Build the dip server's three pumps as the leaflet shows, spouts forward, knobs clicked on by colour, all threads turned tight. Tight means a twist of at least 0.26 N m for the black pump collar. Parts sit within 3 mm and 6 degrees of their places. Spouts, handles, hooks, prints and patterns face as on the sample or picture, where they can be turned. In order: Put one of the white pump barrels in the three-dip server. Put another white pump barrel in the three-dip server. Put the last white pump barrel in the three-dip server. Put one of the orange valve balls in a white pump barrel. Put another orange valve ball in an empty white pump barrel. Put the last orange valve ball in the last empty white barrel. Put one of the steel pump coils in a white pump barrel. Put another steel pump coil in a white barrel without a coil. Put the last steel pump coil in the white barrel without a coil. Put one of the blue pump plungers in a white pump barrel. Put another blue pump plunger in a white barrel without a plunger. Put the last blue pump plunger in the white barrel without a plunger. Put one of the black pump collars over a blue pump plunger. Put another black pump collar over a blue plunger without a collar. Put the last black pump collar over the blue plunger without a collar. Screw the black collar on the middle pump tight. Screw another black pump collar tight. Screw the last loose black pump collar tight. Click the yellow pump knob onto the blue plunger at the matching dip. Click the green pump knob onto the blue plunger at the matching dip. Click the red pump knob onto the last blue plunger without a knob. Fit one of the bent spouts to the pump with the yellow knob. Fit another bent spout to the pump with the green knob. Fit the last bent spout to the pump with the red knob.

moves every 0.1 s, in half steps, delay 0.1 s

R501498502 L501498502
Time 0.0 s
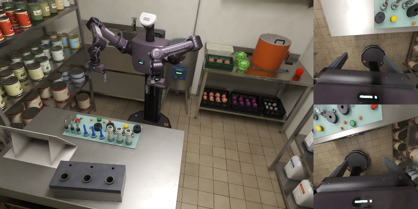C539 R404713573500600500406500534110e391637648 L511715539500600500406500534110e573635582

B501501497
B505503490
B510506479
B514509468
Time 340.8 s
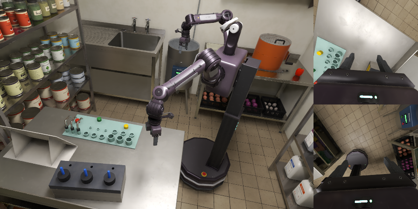C539 R571693677500600500553500585110e646617675 L509716438500600500522500403069e572613477

B516499510
B521499513
B526499515
B529499518
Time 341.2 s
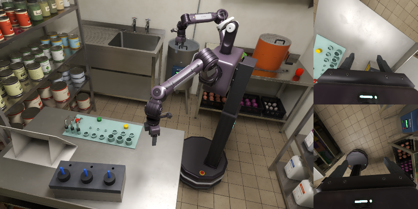C539 R560693679500600500550500587110e637617678 L507716438501600500526500403069e569614478

B533500521
B537500523
B541499525
B544499527
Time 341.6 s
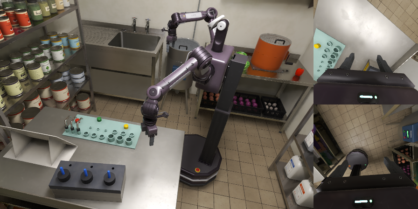C539 R540693681500600500544500590110e617617685 L503716437501600500532500405069e562614481

B547499529
B549500530
B551500531
B553500533
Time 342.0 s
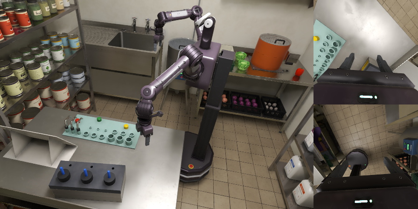C539 R511693683500600500536500593110e589617694 L496716436501600500540500409069e552614486

B555499534
B555499534
B556499534
B556500534
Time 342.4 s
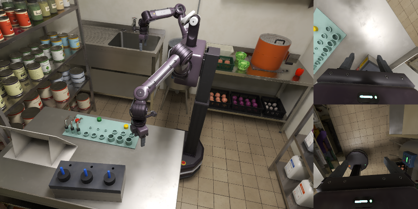C539 R478693681500600500526500597110e555617700 L489716434501600500550500413069e540614489

B556500534
B555500534
B554500534
B552499532
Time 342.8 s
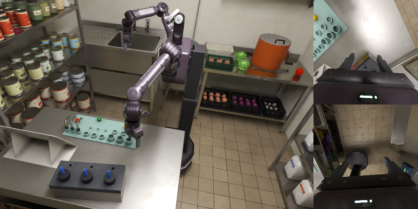C539 R445693676500600500515500599110e520617703 L482716432501600500559500419069e527614492

B550499530
B547499529
B544500528
B542500526
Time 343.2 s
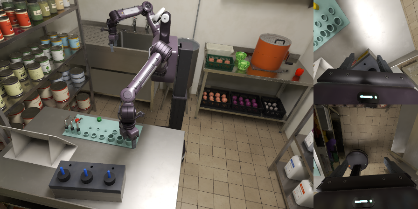C539 R417693669500600500506500600110e488617703 L477716429501600500566500425069e515613493

B539499524
B534499521
B530499518
B526499516
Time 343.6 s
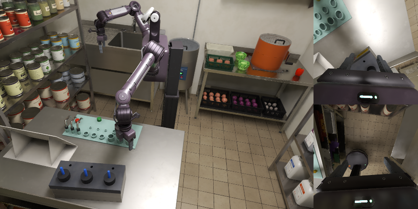C539 R396693661500600500499500600110e463617700 L472716426501600501571500430069e506614493

B522499514
B517500511
B513500508
B508500505
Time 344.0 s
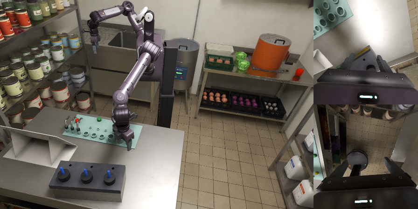C539 R385693657500600500495500600110e449617698 L471716425501600501574500433069e501613493

hold
hold
hold
L501502510502496499482
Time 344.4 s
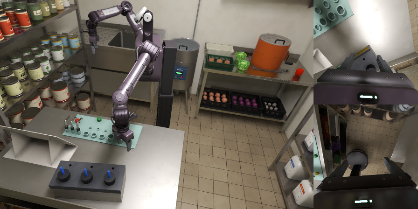C539 R384693656500600500495500600110e447617697 L471716425500600501574500433069e500613493

L498510520504492499500
L497518537506488500500
L497524556510482499500
L500532570512474498500
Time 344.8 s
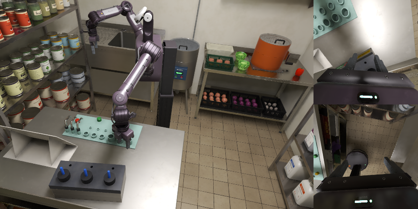C539 R383693656500600500495500600110e446617697 L470719430501600505579502439051e501614492

L499538580515470499500
L498540585516470499500
L496540583516470499500
L494540584516468497500
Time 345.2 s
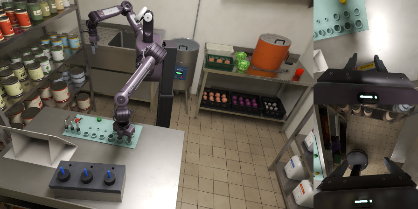C539 R383693656500600500495500600110e446617697 L469728447499599516591507458051e507616492

L494540584516468497500
L496538583516470499500
L496538583516470499500
L494540584516468499500
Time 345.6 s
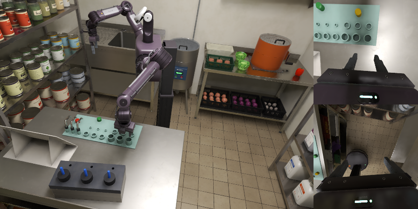C539 R383693656500600500495500600110e446617697 L467737466496596527598509482051e514621490

L494540584516468499500
L494540584516470499500
L493538582516470499500
L493538582516470499500
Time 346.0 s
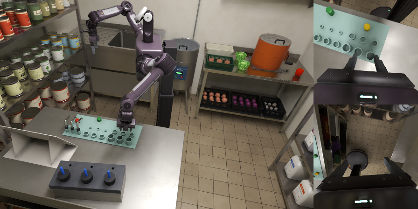C539 R383693656500600500495500600110e446617697 L465747484489592538599509507051e520627487

L495538582516470499500
L495538582516468497500
L493538580516468497500
L493536574515472499500
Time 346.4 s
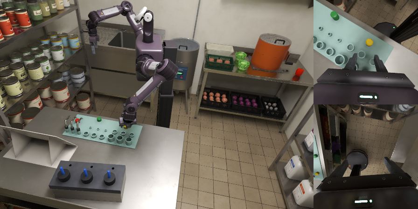C539 R383693656500600500495500600110e446617697 L463755502481587545595504532051e524634485

L495534567513476500500
L497530554510480499500
L498526539508484499500
L501522523
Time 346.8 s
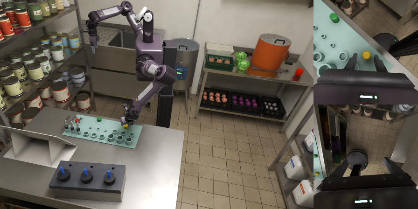C539 R383693656500600500495500600110e446617697 L461763515473583549588500548051e523640481

L502516512502496499500
L501508504500498500500
L501502502
hold
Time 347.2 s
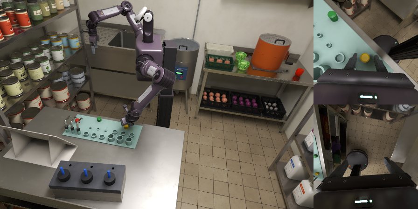C539 R383693656500600500495500600110e446617697 L461766517471582549586499551051e521643479

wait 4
L503500501
hold
hold
hold
L501508502
L499518504
L499526504501502502500
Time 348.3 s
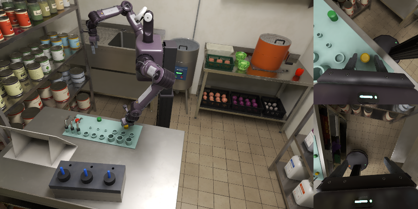C539 R383693656500600500495500600110e446617697 L461767517471582549586499551051e520644479

L501530502
L503526501
L503518501
L503508501
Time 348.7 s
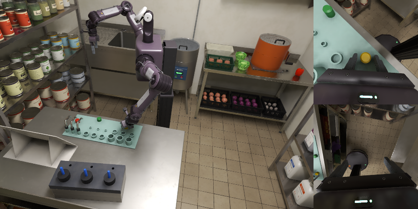C539 R383693656500600500495500600110e446617697 L460773517471582550587500550051e516649476

L503502501
hold
L503498501500500500460
L501498502500500500460
L501498502498500501460
hold
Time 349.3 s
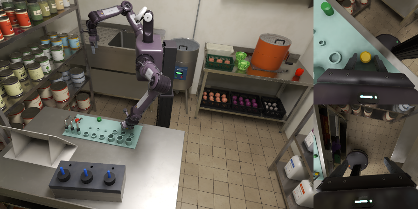C539 R383693656500600500495500600110e446617697 L461775517471582550586500550051e515649475

hold
L503500501500500500462
hold
hold
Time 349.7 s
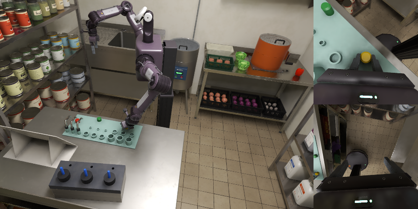C539 R383693656500600500495500600110e446617697 L461775517471582550587500550032e515649476

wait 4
L503486501
L501472497500498500500
L499460479500492500500e532476519
L498454454500488500500e540470525
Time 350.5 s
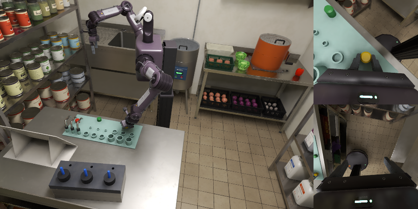C539 R383693656500600500495500600110e446617697 L461771516471582549586500551032e517647477

L496452430500482500500
L496454411500476500500
L493454401501472502500
L493454401501472502500
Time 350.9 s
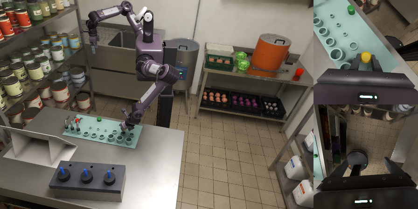C539 R383693656500600500495500600110e446617697 L460761499464582544577500564032e526640483

L493454401500474500500
L495454401500474500500
L495456403500472500500
L495456401500472500500e515506508
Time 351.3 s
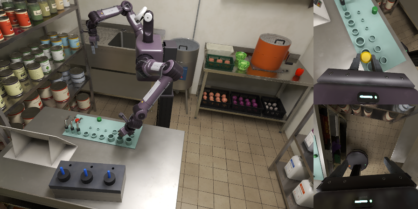C539 R383693656500600500495500600110e446617697 L458751477455582536562500579032e531636488

L495454401500472500500
L495454401498472501500
L495454401498474501500
L495456401500474500500
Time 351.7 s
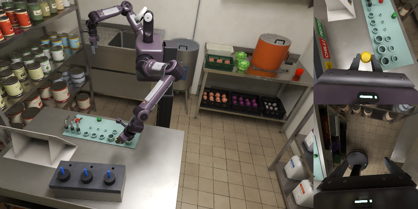C539 R383693656500600500495500600110e446617697 L457741454449582525544500590032e533637489

L495456401500472500500
L495454401498472501500
L497454402498474501500
L497454400500474500500
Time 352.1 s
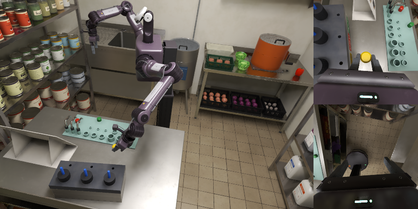C539 R383693656500600500495500600110e446617697 L456731432444582514524500597032e531639487

L497454400500472500500
L497454400498472501500
L496456404498474501500
L498460412500476500500
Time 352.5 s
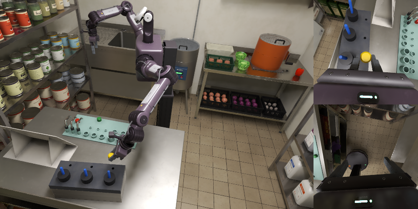C539 R383693656500600500495500600110e446617697 L455721409443582502504500600032e524641482

L499470427498478501500
L500480443498482501500
L501492464498490501500
L501502483500496500500
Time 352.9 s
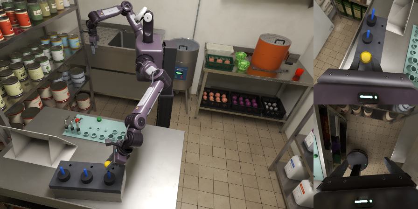C539 R383693656500600500495500600110e446617697 L455716394443582494489500599032e515644477

L503504495500498500500
L502500499
hold
hold
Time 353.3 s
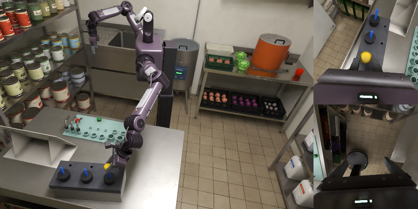C539 R383693656500600500495500600110e446617697 L454717392443582493488500599032e513646476

L503498503
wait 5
L504496505
hold
hold
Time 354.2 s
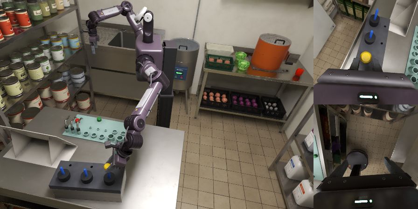C539 R383693656500600500495500600110e446617697 L455717392443582493488500599032e513646476

hold
L501514502
L501528502
L501526502
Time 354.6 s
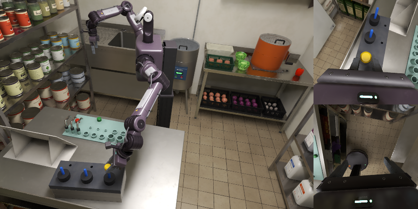C539 R383693656500600500495500600110e446617697 L455719392443582493488500599032e513646476

L501518502
L501518502
L503518503498500501515
L503510503
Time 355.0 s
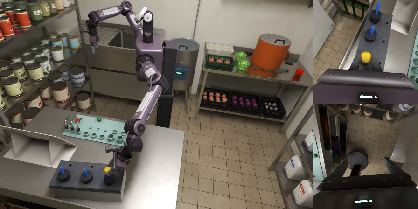C539 R383693656500600500495500600110e446617697 L454725392443582493488500599032e513650475

hold
hold
L501496502
L501482502
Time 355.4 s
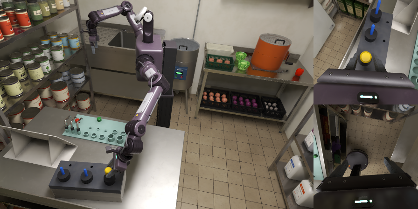C539 R383693656500600500495500600110e446617697 L455726392443582493488500599047e513650475

L501468504
L499464504
L495468504
L497482503
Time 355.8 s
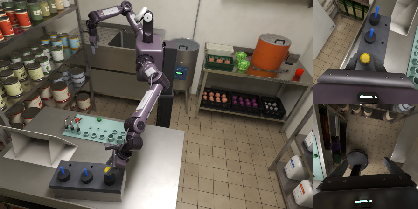C539 R383693656500600500495500600110e446617697 L454720392443582493488500599047e513647475

hold
hold
L501498502500500500460
L501498502500500500460
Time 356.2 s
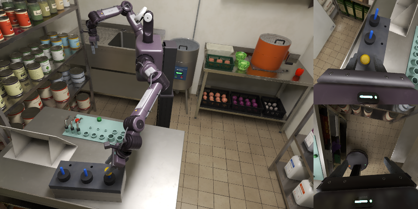C539 R383693656500600500495500600110e446617697 L453718392443582493488500599047e513647476

L503498503500500500460
L503498503500500500460
L501498504500500500470
hold
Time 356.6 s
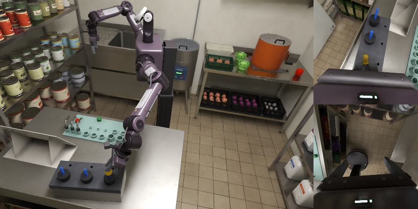C539 R383693656500600500495500600110e446617697 L453718392443582493488500599008e513647475

hold
hold
hold
L503502501
L503506501
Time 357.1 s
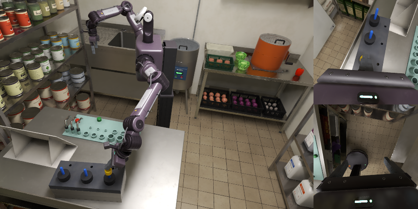C539 R383693656500600500495500600110e446617697 L453719392443582493488500599000e513647475

L503512503
L503516503
L503524503
L501532502
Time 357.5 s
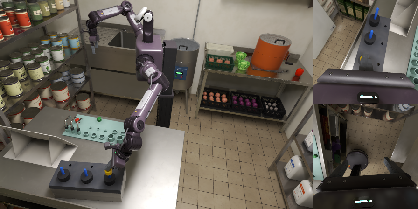C539 R383693657500600500495500600110e446617697 L453720392442581492488501599000e513648475

L501538502
L501542502
L499546503
L498548501
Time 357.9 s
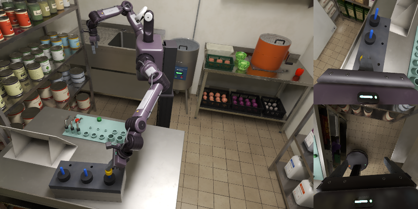C539 R384694657500600500495500600110e446617697 L454720392441580491488502599000e513649475

hold
hold
L498538501
L498526501
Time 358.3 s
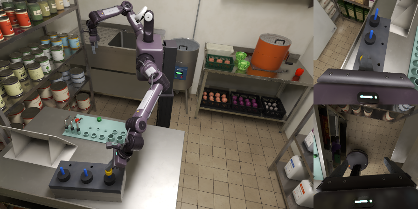C539 R383694657500600500495500600110e446617696 L454720392441580491488502599000e513650475

L498514501504500494500
L499502503
L501488504
L501474508
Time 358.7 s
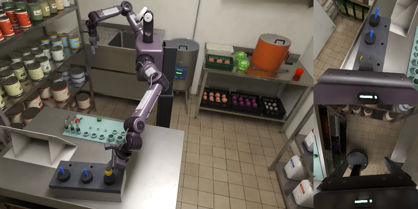C539 R383693656500600500495500600110e446617697 L453720392442581493488500599000e513648475

L495460531
L489460556500502500540
L480480580500506500540
L474506595500506500540e549480528
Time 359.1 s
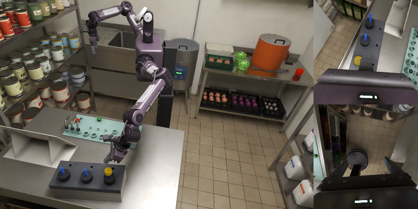C539 R383693656500600500495500600110e447617697 L451713400443582493489500599000e518643478

L471524598500506500540
L471532598500506500540
L472536600500506500540
L472534600500506500529
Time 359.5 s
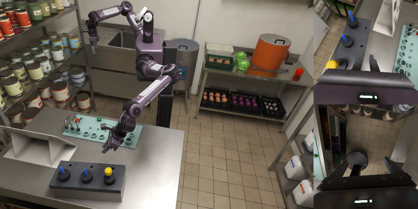C539 R383693656500600500495500600110e446617697 L444719421443582496493500600029e528640484

L472534600501506502500
L474536599501506502500
L473536597500508500500
L473536597502506499500
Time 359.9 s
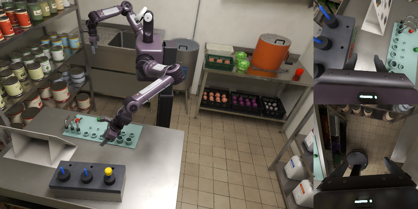C539 R383693656500600500495500600110e446617697 L436728445442582498498501600051e535642488

L471536598502506499500
L471536598500506500500
L473536597500506500500
L473536597500506500500
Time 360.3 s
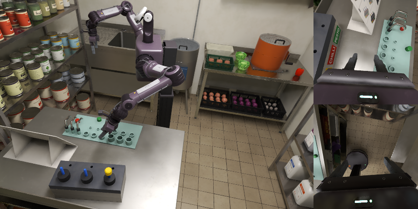C539 R383693656500600500495500600110e446617697 L429736466443582501502500600051e534644486

L473536597500506500500
L473536597500506500500
L473536597500506500500
L473536597500506500500
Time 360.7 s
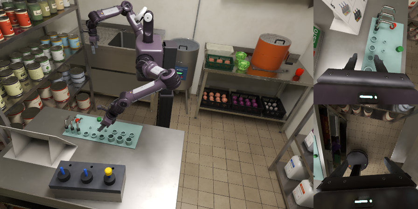C539 R383693656500600500495500600110e446617697 L423744485443582503506500600051e529647482

L473536597501506502500
L473536597501506502500
L473534597500506500500
L473534597500506500500
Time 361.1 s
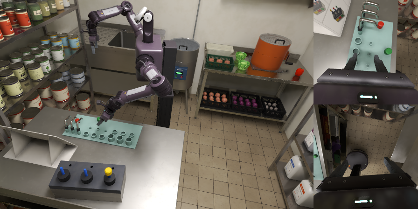C539 R383693656500600500495500600110e446617697 L416752506443582506511500599051e517653475

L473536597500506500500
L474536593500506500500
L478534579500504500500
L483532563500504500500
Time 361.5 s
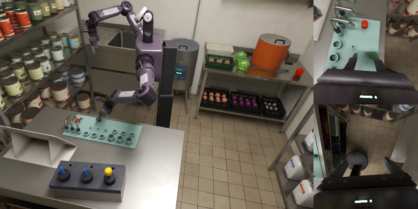C539 R383693656500600500495500600110e446617697 L410760527443582509515500599051e499666470

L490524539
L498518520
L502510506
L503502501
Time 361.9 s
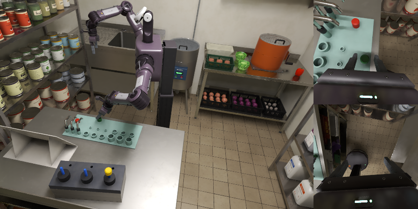C539 R383693656500600500495500600110e447617697 L408766534444582509516500599051e489673470

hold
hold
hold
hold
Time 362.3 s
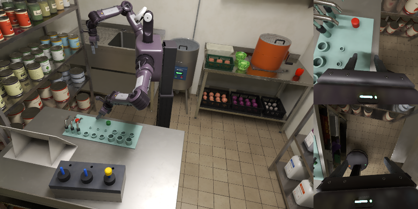C539 R383693656500600500495500600110e447617697 L408766534443582509516500599051e488674470

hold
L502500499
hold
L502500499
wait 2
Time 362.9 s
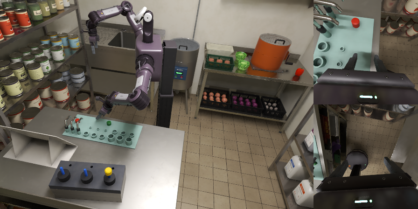C539 R383693656500600500495500600110e447617697 L407766534443582510516500599051e488674470

L506498498500506500500
L511496496500512500500
L521494493500520500500
L530494488500528500500
